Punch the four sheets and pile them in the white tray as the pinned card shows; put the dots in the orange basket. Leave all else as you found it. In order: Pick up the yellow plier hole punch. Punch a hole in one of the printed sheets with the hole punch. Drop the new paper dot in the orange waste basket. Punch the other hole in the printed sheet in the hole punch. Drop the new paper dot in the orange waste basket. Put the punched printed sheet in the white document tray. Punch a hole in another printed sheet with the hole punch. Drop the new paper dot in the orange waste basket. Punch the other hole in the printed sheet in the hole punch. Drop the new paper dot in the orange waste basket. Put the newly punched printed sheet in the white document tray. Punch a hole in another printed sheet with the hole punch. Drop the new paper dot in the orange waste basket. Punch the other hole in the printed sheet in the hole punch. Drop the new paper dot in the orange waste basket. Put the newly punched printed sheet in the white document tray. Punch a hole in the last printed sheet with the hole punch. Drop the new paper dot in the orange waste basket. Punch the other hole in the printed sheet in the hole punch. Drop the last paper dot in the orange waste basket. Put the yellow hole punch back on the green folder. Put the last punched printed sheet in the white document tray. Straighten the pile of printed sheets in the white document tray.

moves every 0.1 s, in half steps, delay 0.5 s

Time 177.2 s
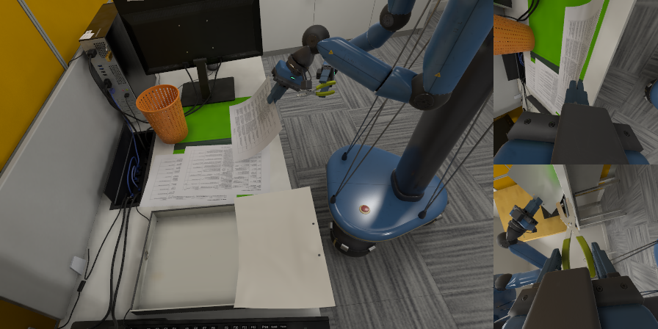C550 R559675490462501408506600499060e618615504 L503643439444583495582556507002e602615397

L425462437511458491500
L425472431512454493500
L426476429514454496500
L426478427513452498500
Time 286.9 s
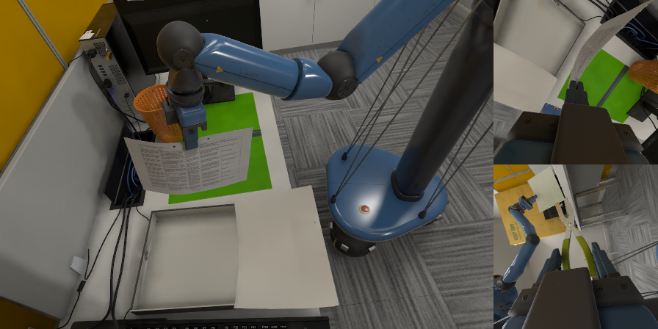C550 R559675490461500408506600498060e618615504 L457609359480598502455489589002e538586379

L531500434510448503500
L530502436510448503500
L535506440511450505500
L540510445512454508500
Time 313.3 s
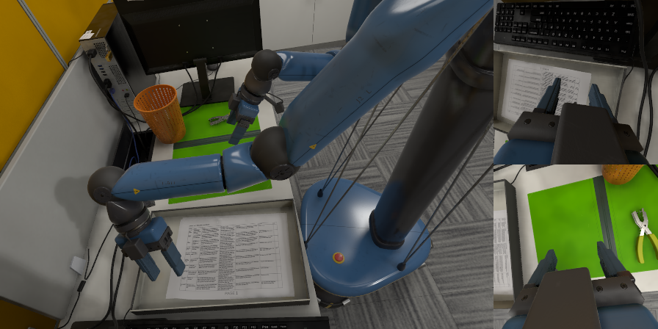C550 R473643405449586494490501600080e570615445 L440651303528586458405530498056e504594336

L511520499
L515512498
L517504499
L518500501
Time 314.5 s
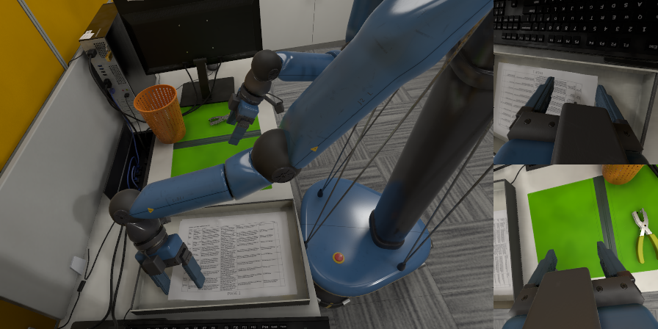C550 R473643405450586494490501600080e570615445 L446664300532584457406534498080e504595335

hold
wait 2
L502488501499500496500
L506478502500500492500
L506474502500500492500
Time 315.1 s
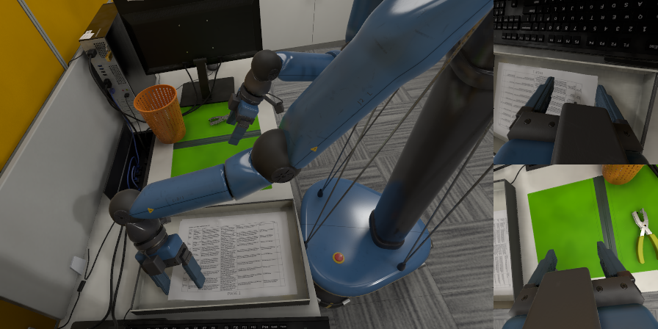C550 R473643405450586494490501600080e570615445 L446664300532584457406534498080e504594335

L508474502500500492500
L508474502501500490500
L510474503499500489500
L510474503499500491500
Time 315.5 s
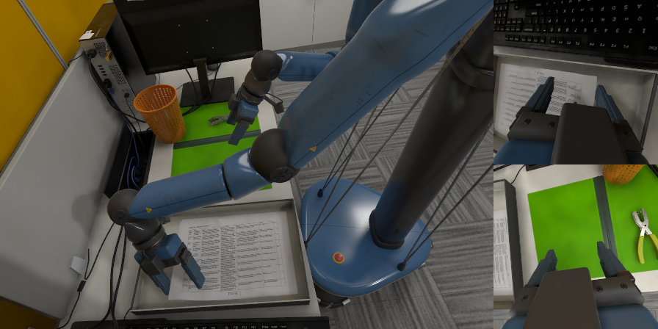C550 R473643405450586494490501600080e570615445 L446662300534583457407537498080e503594335

L509476505500500494500
L507484504
L504494501501500498500
hold
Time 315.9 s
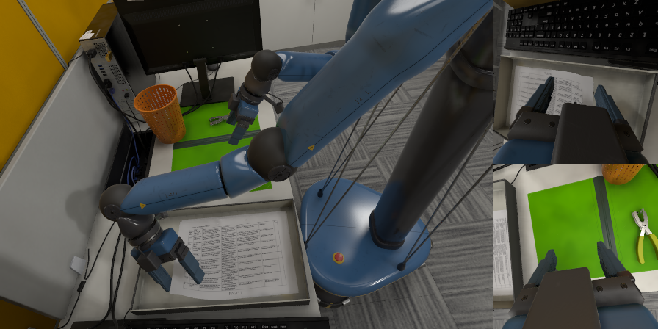C550 R473643405450586494490501600080e570615445 L448656301540581457410544498080e502593335

hold
hold
L506496502498500501500
L513490504495502503500
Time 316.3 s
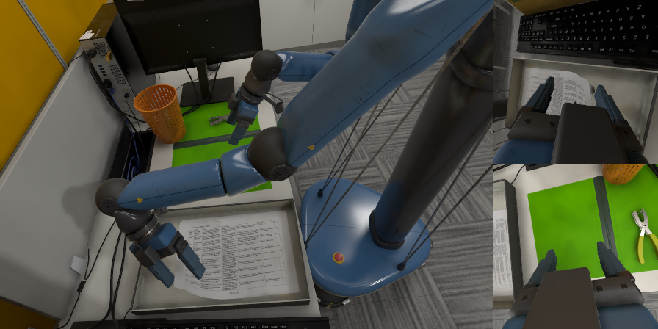C550 R473643405450586494490501600080e570615445 L449653301542580457411546498080e503594336

L518488503495502503500
L516488503497502503500
L515488505497502503500
L517490505497500503500
L518492503497500503500
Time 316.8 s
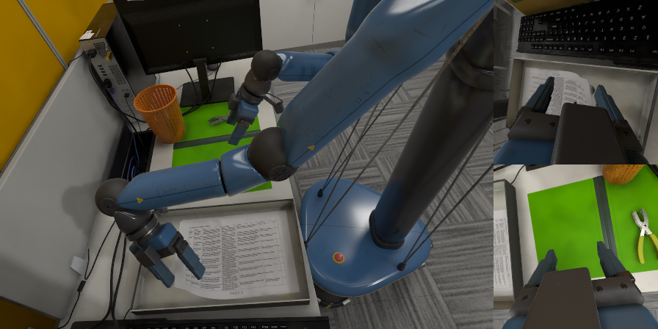C550 R473643405450586494490501600080e570615445 L450652301542579457411546498080e504594336

L516492503
L510494503
hold
L500500500499500502500
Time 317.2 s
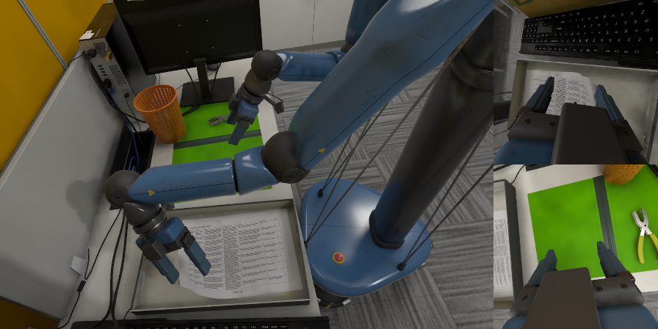C550 R473643405450586494490501600080e570615445 L453650303540579454410544498080e510599337

hold
hold
hold
hold
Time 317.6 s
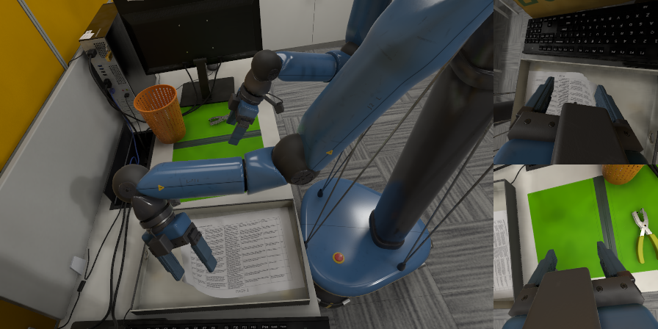C550 R473643405450586494490501600080e570615445 L456648303538579453409542498080e514601338

L490508497501500498500
L479518494502500499500
L477522493
L477524493501498502500
L481526494503498503500
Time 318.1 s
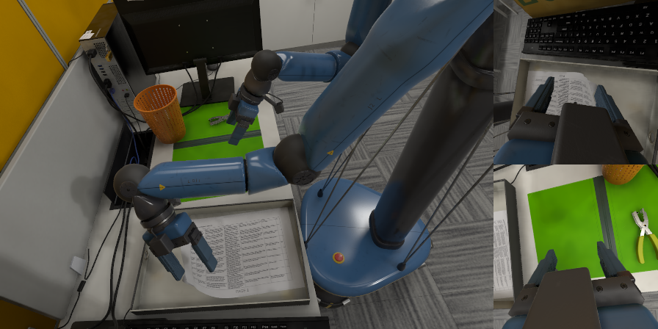C550 R473643405450586494490501600080e570615445 L456648303538579452409542497080e514602338

L484526497505498506500
L486526498505500506500
L484526497504500507500
L478522495502498507500
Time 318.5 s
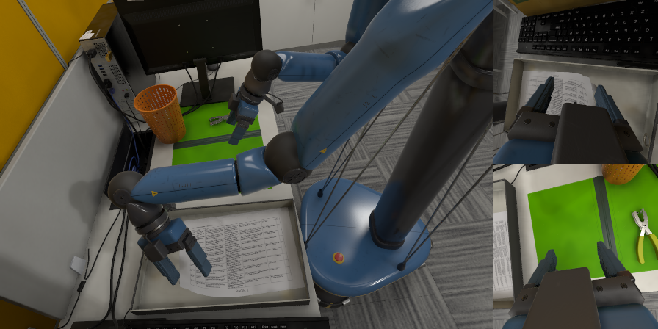C550 R473643405450586494490501600080e570615445 L452653302538580453409542497080e508598337

L473510498501500509500
L474482504503500511500
L481458509503500511500
L486444510501500511500
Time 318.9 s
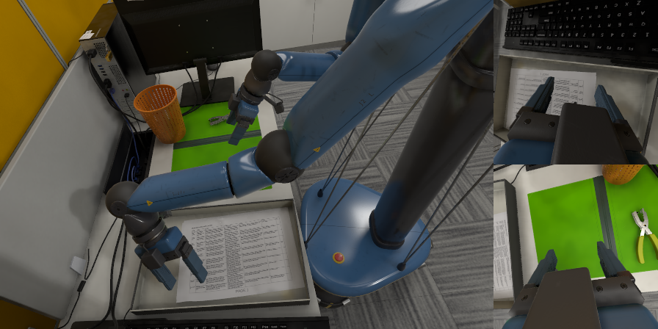C550 R473643405450586494490501600080e570615445 L448658301536582456408539498080e506596336

L493446510501500509500
L496466507
hold
hold
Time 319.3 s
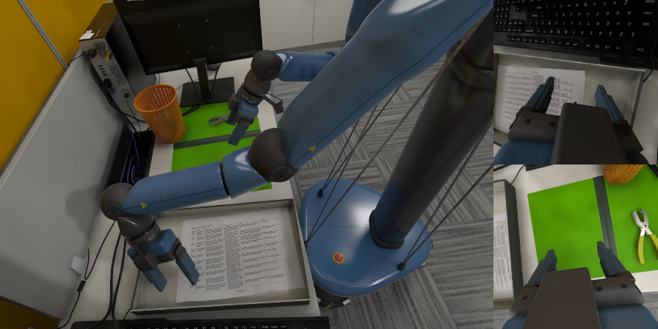C550 R473643404450586494490501600080e570615445 L443658301530585458405532498080e503594335

hold
L521512492505498504500
L543524484512496510500
L552530480515496511500
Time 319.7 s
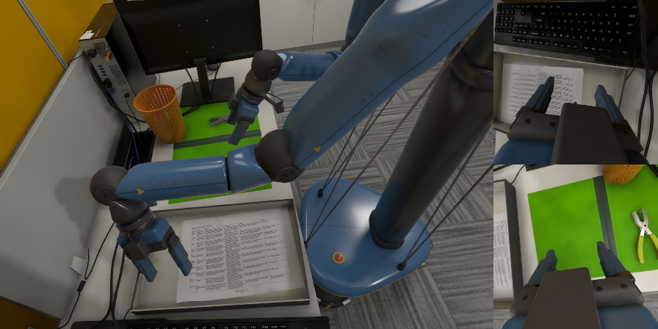C550 R473643405450586494490501600080e570615445 L441648303526587458404527498080e506596336

L550530482515496511500
L545534484512498508500
L536534486510498507500
L519532491
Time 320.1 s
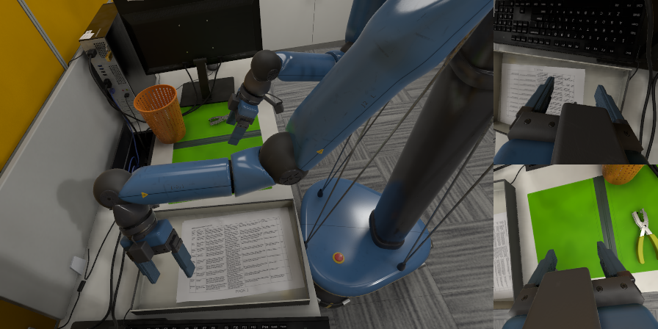C550 R473644405450586494490501600080e570615445 L444651302524589461403526498080e508597336

L504528495
L499524498
L499520498
L499518498
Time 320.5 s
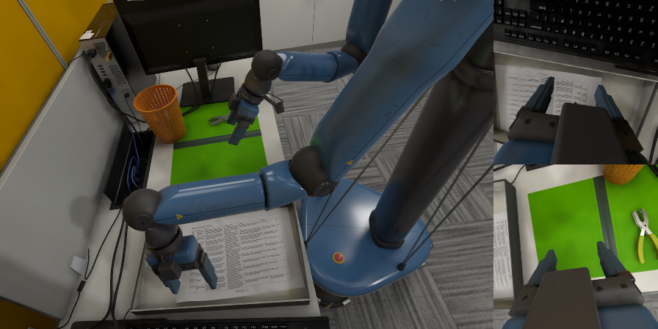C550 R473643404450586494490501600080e570615445 L455658298518594471402518498080e521605333

L499516498
L498510499
L500502500
L500490500
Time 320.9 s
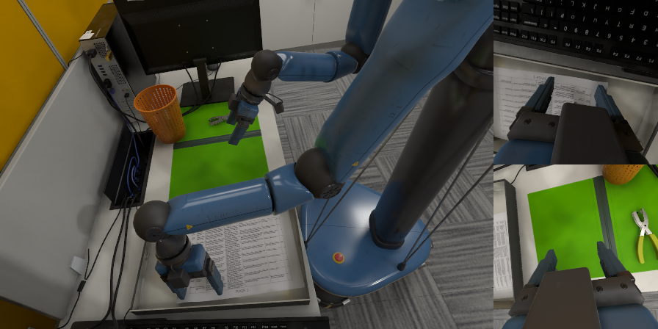C550 R473643405450586494490501600080e570615445 L456664297517595473402517498080e524606333

L501482502
L501476502
L501470504498500499500
L500454508494500500500
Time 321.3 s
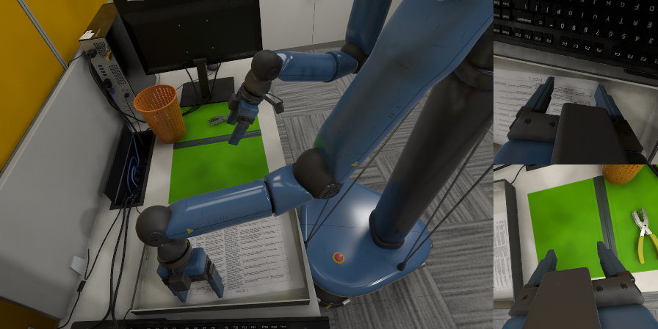C550 R473643405450586494490501600080e570615445 L456667297517595473402517498080e523606333

L498440512490502499500
L497434516488502498500
L497436516487502500500
L499460510
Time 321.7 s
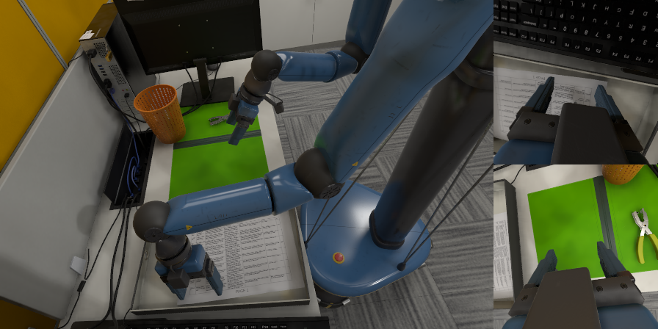C550 R473643405450586494490501600080e570615445 L456663297517595472401517498080e523606333

hold
hold
hold
L530482520498522506500
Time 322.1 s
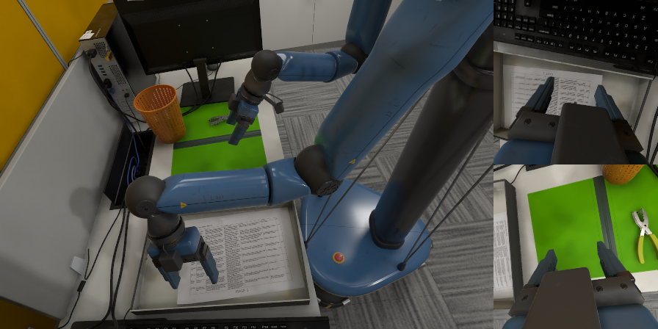C550 R473643405450586494490501600080e570615445 L455649300517592465401517497080e523607335

L560464542497546510500
L575456548498554512500
L575454548498554514500
L575456550498554514500
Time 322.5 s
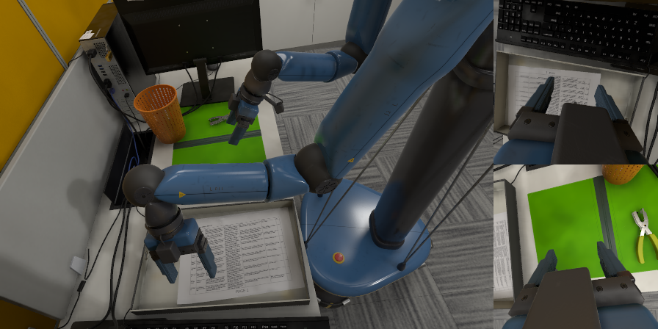C550 R473643404450586494490501600080e570615445 L455646301517591463401517498080e523607336

L572458551498554512500
L570458551498554512500
L566460550498552512500
L543474532498532508500
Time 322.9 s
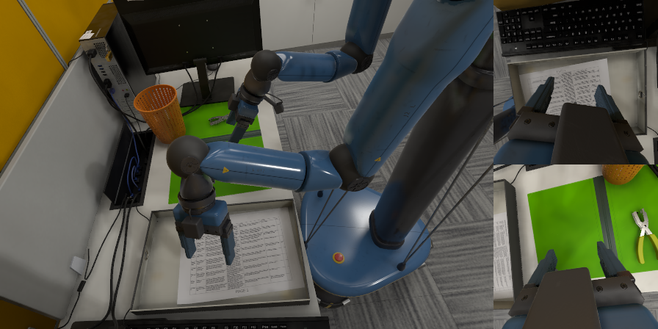C550 R473643405450586494490501600080e570615445 L467639309497591460405509529080e540613340

hold
L500500500
hold
hold
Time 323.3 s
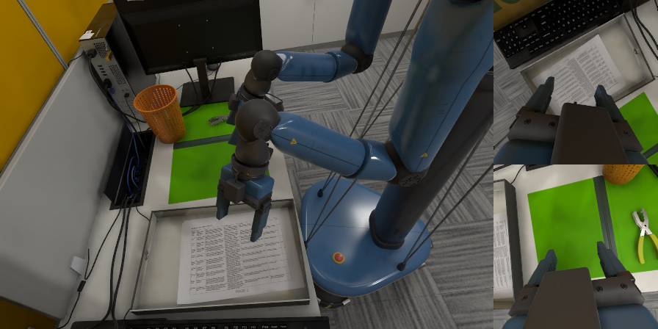C550 R473643404450586494490501600080e570615445 L483629321472589465424501565080e567615343

hold
hold
hold
hold
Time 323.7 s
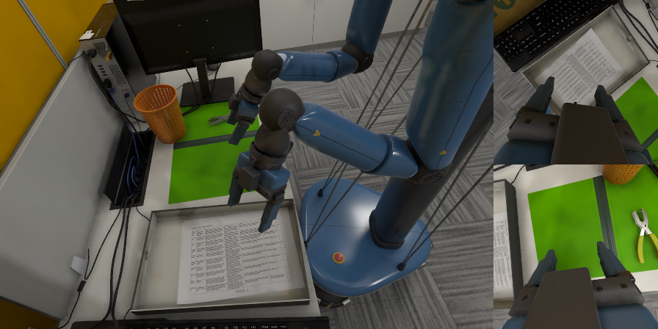C550 R473643405450586494490501600080e570615445 L486627324466588467430500571080e576614342

hold
hold
hold
hold
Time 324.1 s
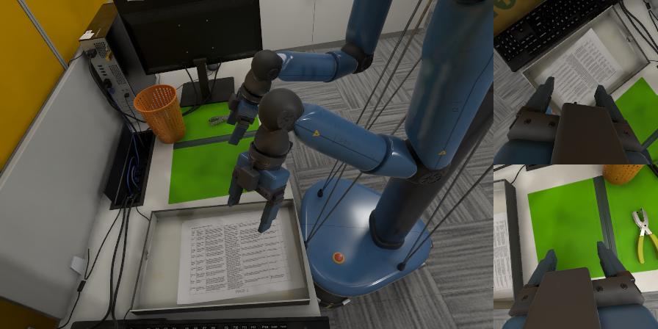C550 R473643405450586494490501600080e570615445 L487627324466588467430500571080e576614342

hold
L500500500
hold
hold
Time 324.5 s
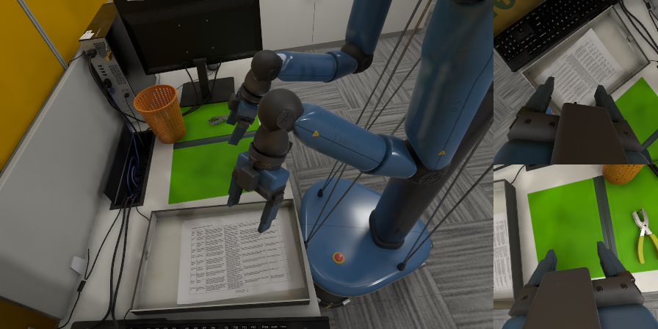C550 R473643405450586494490501600080e570615445 L486627324466588467430500571080e576614342

hold
hold
hold
hold
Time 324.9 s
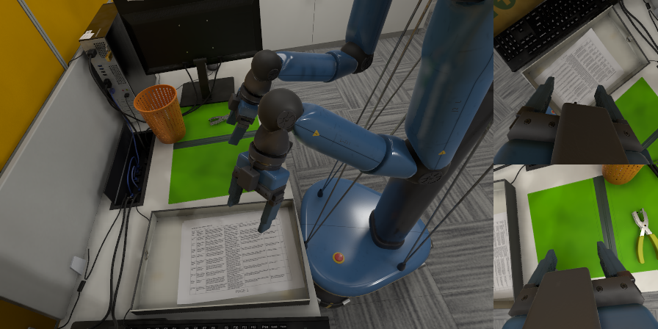C550 R473643405450586494490501600080e570615445 L486627324466588467430500571080e576614342

hold
hold
hold
hold
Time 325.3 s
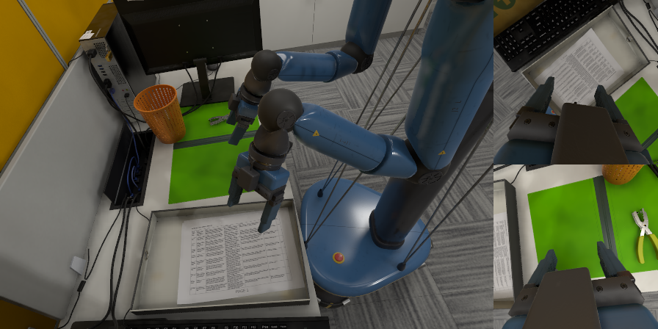C550 R473643405450586494490501600080e570615445 L486627324466588467430500571080e576614342

done
